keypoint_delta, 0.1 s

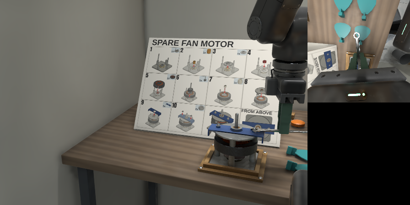R 287 281 684, 0 100 -1, -18 -1 -98, 9. Base. Camera 383, -1 30 95, 100 2 0

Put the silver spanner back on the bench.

R499496500498500491501500509
